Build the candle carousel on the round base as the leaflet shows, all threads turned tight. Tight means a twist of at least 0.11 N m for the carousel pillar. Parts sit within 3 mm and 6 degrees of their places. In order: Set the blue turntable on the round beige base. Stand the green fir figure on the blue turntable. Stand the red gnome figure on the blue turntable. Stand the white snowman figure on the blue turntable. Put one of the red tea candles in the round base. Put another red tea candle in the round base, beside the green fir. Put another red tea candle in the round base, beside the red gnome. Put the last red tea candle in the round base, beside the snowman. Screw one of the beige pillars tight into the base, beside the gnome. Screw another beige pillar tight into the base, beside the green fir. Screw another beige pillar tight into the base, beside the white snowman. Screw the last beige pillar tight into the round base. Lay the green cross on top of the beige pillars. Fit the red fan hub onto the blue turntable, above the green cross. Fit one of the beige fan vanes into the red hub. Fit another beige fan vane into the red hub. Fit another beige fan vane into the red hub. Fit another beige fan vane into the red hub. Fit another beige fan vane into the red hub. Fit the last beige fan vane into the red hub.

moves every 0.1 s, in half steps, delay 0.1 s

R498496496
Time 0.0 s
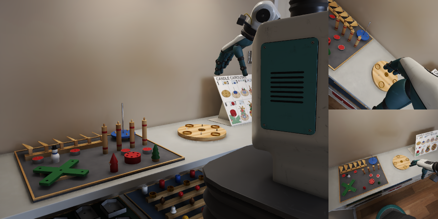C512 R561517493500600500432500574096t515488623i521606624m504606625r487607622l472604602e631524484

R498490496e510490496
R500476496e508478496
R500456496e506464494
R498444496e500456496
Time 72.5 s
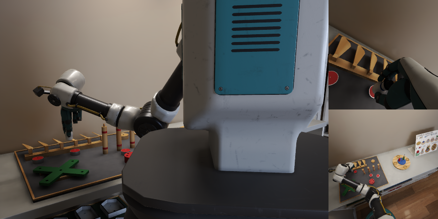C512 R411571491500600500463500593022t515527624i523564625m506565625r490541557l478541551e491549439

R552424574500534498500
R554424575500534498500
R554424575500534500500
R554426575500534500500
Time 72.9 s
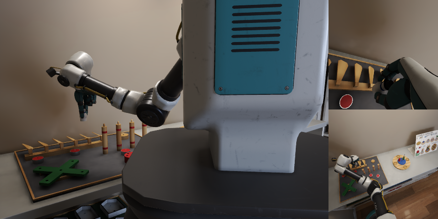C512 R419558505500600500483500598022t515527624i523564625m506565625r490542556l478541551e493541450

R549430568502532500500
R543442556502526498500
R528460537500518498500
R515476517
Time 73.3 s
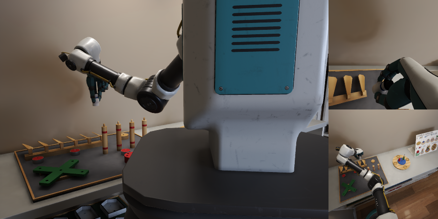C512 R429545520500600500506500600022t515527624i523564625m506565625r490542556l478541551e493532459

hold
R502496496502500500500
hold
hold
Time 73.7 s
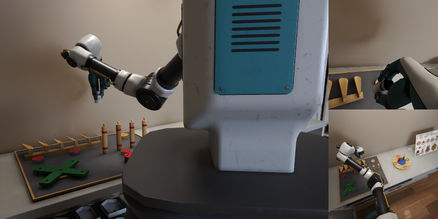C512 R430543521500600500508500600022t515527624i523564625m506565625r490542556l478541551e492530460

hold
B498498493
B495495479
B491491465
B488487452
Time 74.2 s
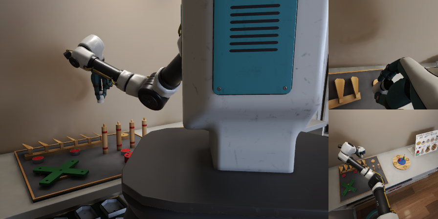C512 R435543524501600500511500599022t515527624i523564625m506565625r490542556l478541551e496530461

B485485441
B483483432
B481482428
B481482426
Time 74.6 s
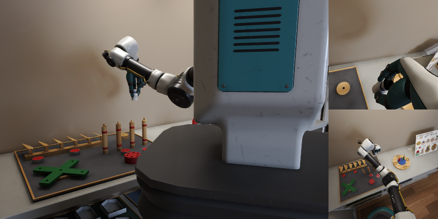C512 R467543540500600500525500597022t515527624i523564625m506565625r490542556l478541551e522530470

B481482426
B483483431
Rt500509498r500501500l500501500 B485485440
B487487449
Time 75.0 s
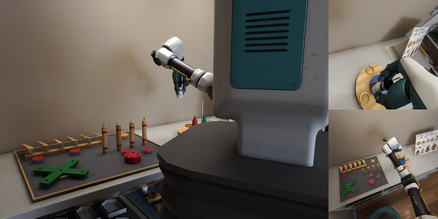C512 R523543556500600500547500588022t515527624i523564625m506565625r490542556l478541551e555530475

B490490461
B494494476
hold
hold
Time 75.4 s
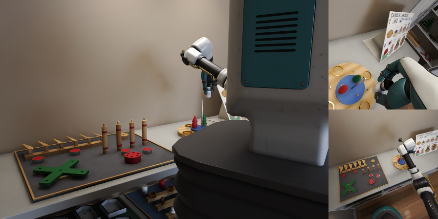C512 R553543558500600500557500582022t515527624i523564625m506565625r490543556l478542551e574530474

hold
hold
hold
hold
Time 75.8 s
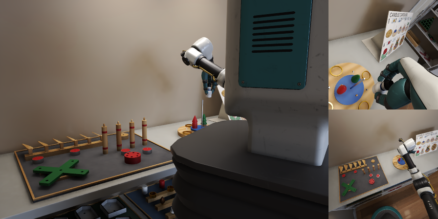C512 R552543558500600500557500582022t515527624i523564625m506565625r490543556l478542551e574530474

hold
hold
hold
R500522498
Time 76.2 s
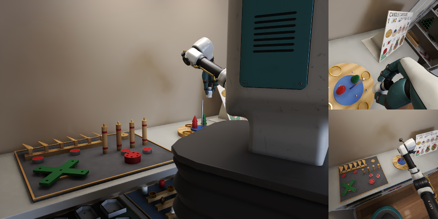C512 R553543558500600500557500582022t515527624i523564625m506565625r490543556l478542551e574530474

R500550498
R498578498500500502500
R498588498502500502500
R498594498
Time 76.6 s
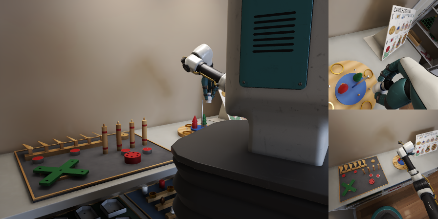C512 R552552558500600500557500582022t515527624i523564625m506565625r490543556l478542551e576533472

R498594498502500502500
R498578498
R500558498
R500530498
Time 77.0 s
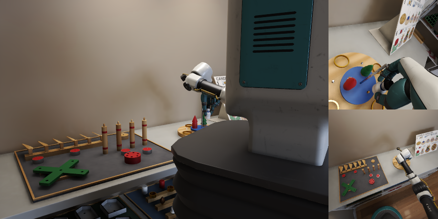C512 R552571559499600500557500582022t515527624i523564625m506565625r490543556l478542551e576539467

hold
hold
R500496496
hold
R500506496
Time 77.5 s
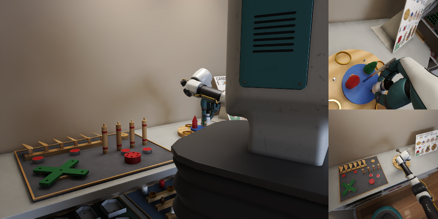C512 R552575559499600501557500582022t515527624i523564625m506565625r490543556l478542551e576540466

R500522498
R502528498
R502518498
R502504498
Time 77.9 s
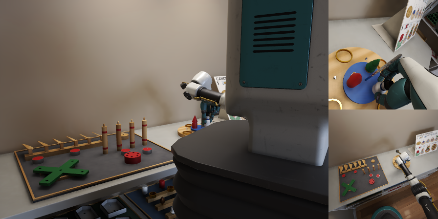C512 R552578559499600501557500582022t515527624i523564625m506565625r490543556l478542551e575541466

R500500498
R500500498
R500502498
hold
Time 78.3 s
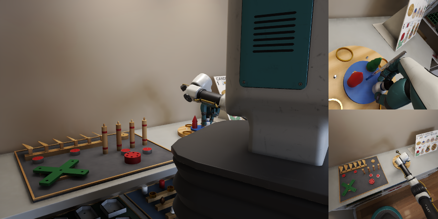C512 R552581559499600501557500582022t515527624i523564625m506565625r490543556l478542551e575541465

hold
hold
R500502496
R500508496
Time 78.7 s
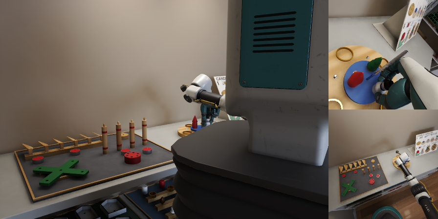C512 R552581559499600501557500582022t515527624i523564625m506565625r490543556l478542551e574542465

R500506496500504500500
R498498496500510500500
hold
Rt500507498i500497499m500496498
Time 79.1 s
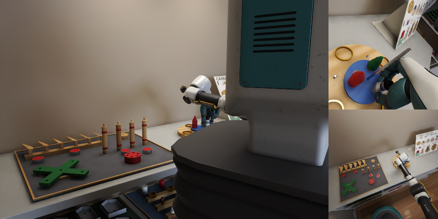C512 R551583559499600501561500580022t515527624i523564625m506565625r490543556l478542551e573542465

R500496496t500502500i500499500m500499500
Rt500499500i500501500m500501500
Rt500497500i500503500m500503500
Rt500495500i500505500m500505500
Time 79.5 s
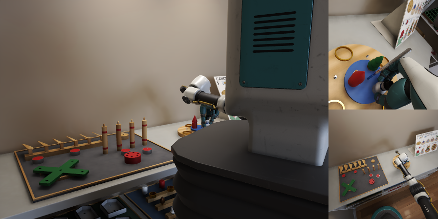C512 R551583559499600501561500579024t515526624i524565625m506566625r490543556l478542551e572542465

Rt500492500i500509500m500509500r500499502l501498502
Rt500495500m500507500r500498506l500499503
Rm500504500r500499504l500499504
Rl500499503
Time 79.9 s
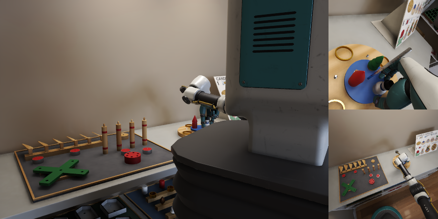C512 R551583559499600501561500579040t515519624i524574625m506574625r490541560l478541553e572542465

Rr500500502l501498504
hold
Rr500500502l501499503
Rr500500502
Rr500500502
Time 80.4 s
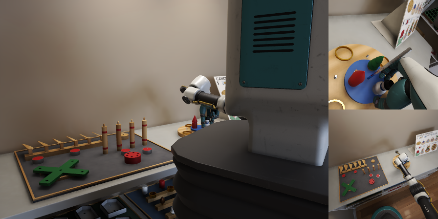C512 R551583559499600501561500579041t515519624i524574625m506575625r490541563l479539558e572542465

Rr500500502
hold
R502484498r500499501
R502464496
R500444496
R500436496
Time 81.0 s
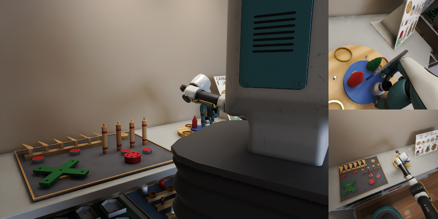C512 R551580559499600501561500579041t515519624i524574625m506575625r490540566l479539559e573541465

R500430498t500494500i500506500m500506500
R500420498
R500410498
R502400498
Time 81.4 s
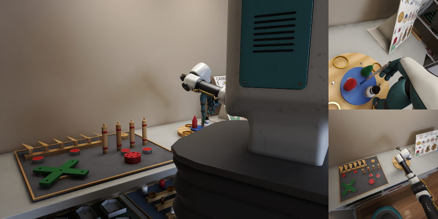C512 R551567559499600501561500579049t515515624i524579625m506579625r490540566l479539559e574538468

R502406496
R500422496
R500446496
hold
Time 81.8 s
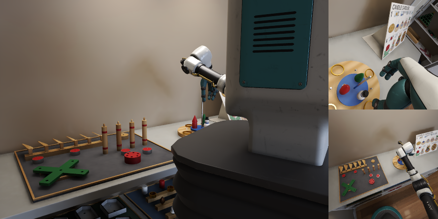C512 R551550559499600501561500579052t515513624i524580625m506581625r490540566l479539559e574532472

hold
R500496498
hold
hold
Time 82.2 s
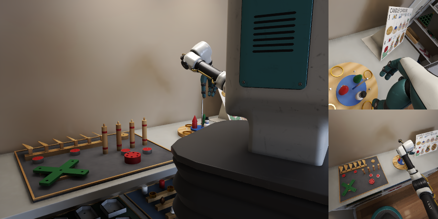C512 R551547559499600501561500579052t515513624i524580625m506581625r490540566l479539559e573531473

B498497504
B495491510
B492484517
B490479523
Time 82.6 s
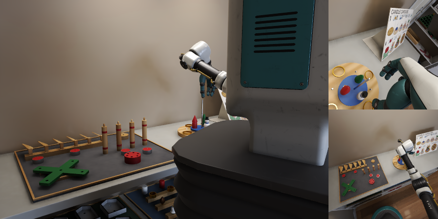C512 R550547559499600501560500580052t515513624i524580625m506581625r490540566l479539559e573531474

B487473530
B485469535
B483465538
B482463541
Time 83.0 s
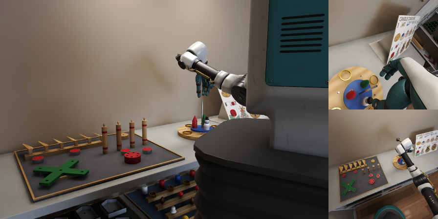C512 R545547565499600501553500585052t515513624i524580625m506581625r490540566l479539559e574531482

B482463541
B482462542
B483463540
B484466538
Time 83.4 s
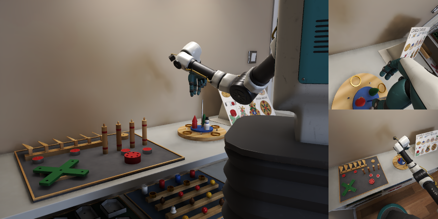C512 R536547572499600500542500591052t515513624i524580625m506581625r490540566l479539559e575531493

B486470533
B488475528
B490480522
B493486516
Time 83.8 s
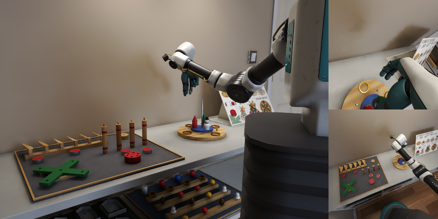C512 R528547577498600500533500594052t515513624i524580625m506581625r490540566l479539559e574531502

B496492509
hold
R500496496
hold
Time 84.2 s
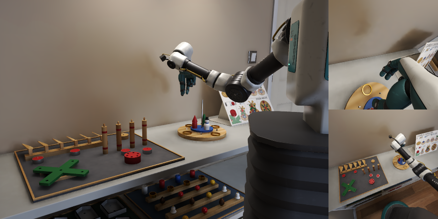C512 R525547578499600500530500595052t515513624i524580625m506581625r490540566l479539559e574531505

hold
hold
hold
hold
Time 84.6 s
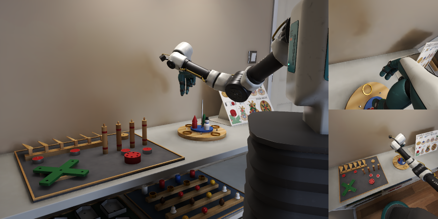C512 R525547578499600500530500595052t515513624i524580625m506581625r490540566l479539559e574531505

hold
hold
R486502469500488500500
R473508441500476500500
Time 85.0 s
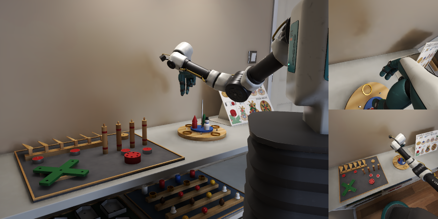C512 R524547577499600500529500596052t515513624i524580625m506581625r490540566l479539559e574531505

R460512416500466500500
R453512406500460500500
R451514402500458500500
R451516404500456500500
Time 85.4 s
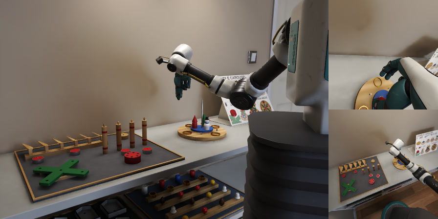C512 R516550561499600500506500600052t515513624i524580625m506581625r490540566l479539559e577538501

R451514406500456500500
R453514406500458500500
R453514406500458500500
R453516406500458500500
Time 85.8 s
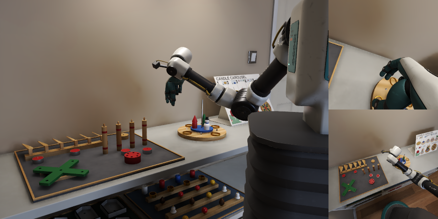C512 R507554543499600501476499597052t515513624i524580625m506581625r490540566l479539559e576547492

R451514408500458500500
R451514406500458500500
R451514406500458500500
R451516404498456498500
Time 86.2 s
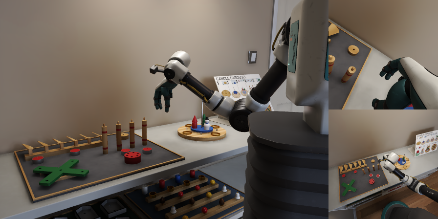C512 R498557527499600501453499588052t515513624i524580625m506581625r490540566l479539559e571554479

R451518402500456500500
R451522404500458500500
R458542414500464500500
R464562428500470500500
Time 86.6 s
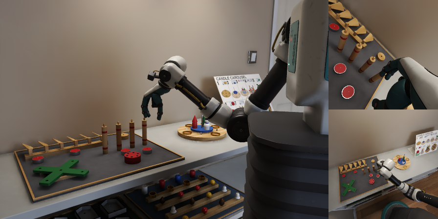C512 R487562506500600500426500568052t515513624i524580625m506581625r490540566l479539559e565558463

R478582453500480500500
R489590473500488500500
R498586490
R500572494
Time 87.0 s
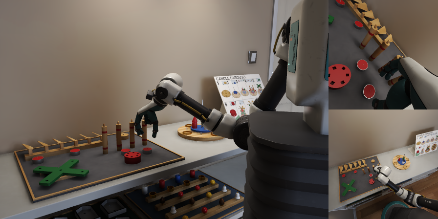C512 R483579498501600501418500558052t515513624i524580625m506581625r490540566l479539559e567562453

R502542498
hold
hold
hold
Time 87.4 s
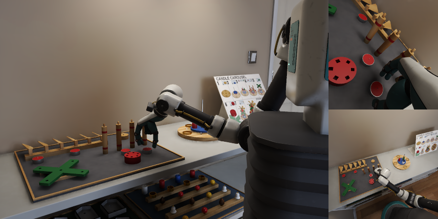C512 R483587498500600500418500558052t515513624i524580625m506581625r490540566l479539559e571564451

R500516498
R500532500498500502500t500502500
R502530500t501506500i500498500m500498500
R502512500t500502500m500497500
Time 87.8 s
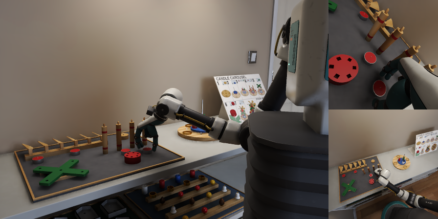C512 R483591498500600500418500558051t515514624i524580625m506581625r490540566l479539559e572564451

Rt500504500i500498500
R500498496t500499500
hold
Rt500504500i500495500m500495500
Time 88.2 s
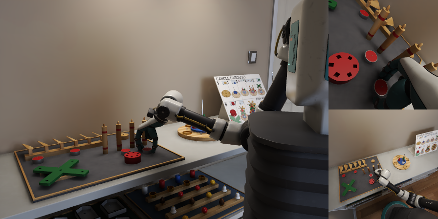C512 R483592498499600499418500558046t515517624i524578625m506578625r490540566l479539559e573564451

Rt500504500
Rt500504500i500495500m500495500
Rt500504500i500495500m500495500
Ri500495500m500495500
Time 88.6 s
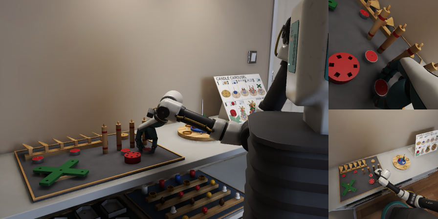C512 R483592498499600499418500558038t515520624i524573625m506573625r490540566l479539559e573564451

Rt500504500i500495500m501495500
Rt500499500i500495500m501500500
Rt500502500i500499500m500499500
Rt500507498i499498499m500497498r500500499l500501499
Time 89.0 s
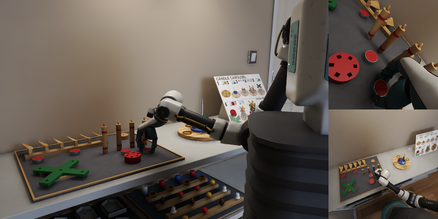C512 R483592498499600499418500558033t515520625i524568626m507570626r490540566l479539559e573564451

Rt501512498i499497499m500494498r500500497l500500498
Rt501509498m500496498l501500497
Rr500500497l501500497
Rm500495499r500500497
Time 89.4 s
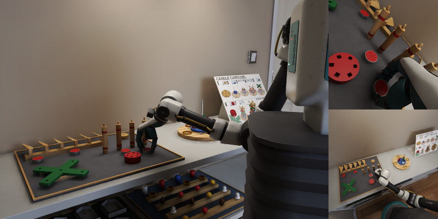C512 R483592498499600499418500558032t515522624i523569625m507570625r490540563l479539557e573564451

Ri500496499r500500497l500500498
hold
R502492498t500509499r500500497l500500498
R502466498l500501498
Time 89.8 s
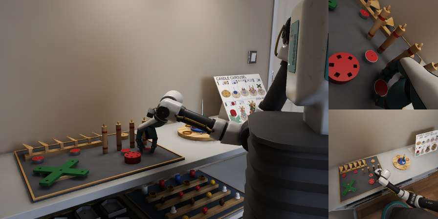C512 R483592498499600499418500558031t516522624i524568625m507569625r491540560l479539554e573564451

R502434500502502500500t500510498i499496499
R506402510502504500500r499501498l500501499
R515392521500510498500l500501499
R530404549500520498500t501511498i499495499m499494498
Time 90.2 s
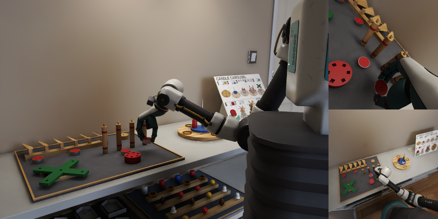C512 R484579499499600500419499559031t515523624i524568625m507569626r490541557l479540552e570563452

R546428576500530498500r500502499l500501499
R557458593500536500500l500501499
R561480601500540500500
R563492601500542500500
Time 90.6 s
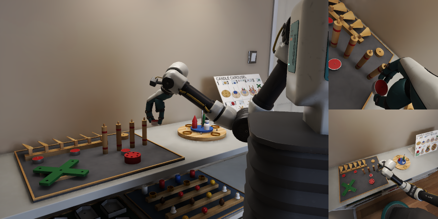C512 R491567512500600500431500572031t515523624i523568625m506569625r490542556l478541551e571560467

R563494601500542500500
R561494601502542500500
R561494601502544500500
R561494599500544500500
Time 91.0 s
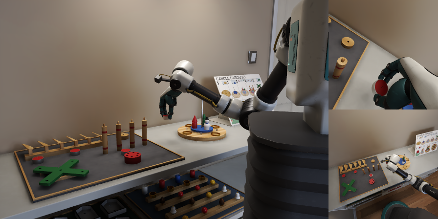C512 R505566535500600500458500591031t515523624i523568625m506569625r490542556l478542551e581554484

R561494599500542500500
R561494599500542498500
R561494601502542498500
R559492601502542500500
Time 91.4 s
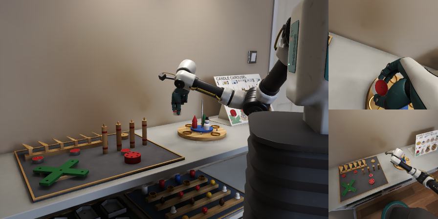C512 R517566556500600499486501599031t515523624i523568625m506569625r490542556l478542551e588546496

R559496601502542500500
R559510597502540500500t500511498
R556530589502538500500
R544556570502528500500
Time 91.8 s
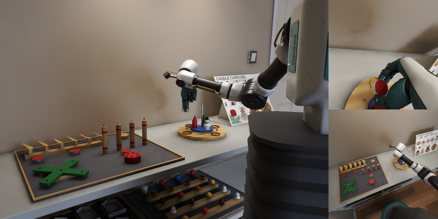C512 R528567576500600500514500599031t515523624i523568625m506569625r490542556l478542551e588538503

R528574545502518500500
R513580519
R504572504502504500500
R500542496
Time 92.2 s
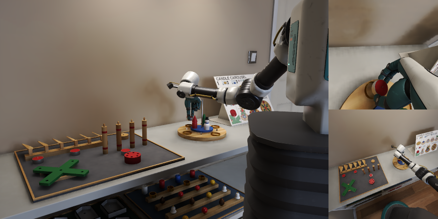C512 R533582585500600500526500597031t515523624i523568625m506569625r490542556l478542551e584538502

hold
R502498496
hold
hold
